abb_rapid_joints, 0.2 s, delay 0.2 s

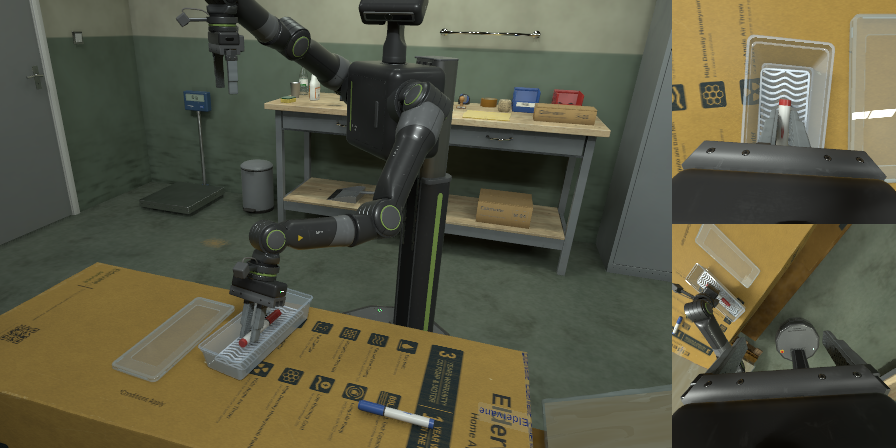R joints 119 -10 7 28 -115 36, 594 108 1243, 0 0 -100, 0 -100 0, 110. L joints 36 27 59 14 -78 31, 665 458 780, 31 22 -93, 58 -81 0, 16. Torso joints 688. Camera 891 1292 1388, -42 -82 -39, -90 44 2
T_ROB_R: MoveAbsJ [119.2,-10.0,7.1,27.7,-115.4,36.0], vmax, fine, tool0;
T_ROB_R: g_MoveTo 110.0;
T_ROB_L: MoveAbsJ [36.3,27.5,59.3,13.5,-78.4,31.2], vmax, fine, tool0;
T_ROB_L: g_MoveTo 15.5;
Set_torso [687.8];

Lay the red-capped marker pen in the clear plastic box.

T_ROB_L: MoveAbsJ [36.0,27.1,58.3,13.2,-77.0,31.1], vmax, fine, tool0;
T_ROB_L: g_MoveTo 40.5;
